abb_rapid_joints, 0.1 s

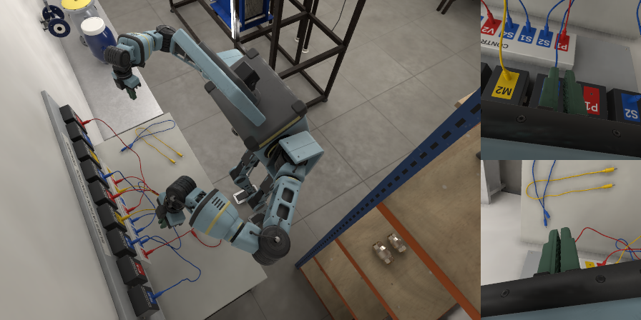R joints 122 71 -75 108 101 -108 13, 429 -397 1141, 7 4 -100, -43 90 0, 3. L joints 126 46 -86 110 79 -86 63, 545 200 1145, 51 -3 -86, 4 100 -1, 8. Torso joints 454. Base. Camera 452 580 2128, -24 -41 -88, -86 51 -1
T_ROB_R: MoveAbsJ [121.8,71.4,-75.4,107.6,100.8,-108.3,13.3], vmax, fine, tool0;
T_ROB_R: g_MoveTo 3.1;
T_ROB_L: MoveAbsJ [126.2,45.8,-85.9,110.0,78.7,-85.6,62.7], vmax, fine, tool0;
T_ROB_L: g_MoveTo 8.1;
Set_torso [454.0];
Set_base [0.0,0.0,0.0];

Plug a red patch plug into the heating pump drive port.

T_ROB_R: MoveAbsJ [121.8,71.4,-75.4,107.6,100.7,-108.3,13.4], vmax, fine, tool0;
T_ROB_R: g_MoveTo 6.5;
T_ROB_L: MoveAbsJ [125.4,52.2,-84.1,119.8,81.7,-83.0,56.7], vmax, fine, tool0;
T_ROB_L: g_MoveTo 5.5;
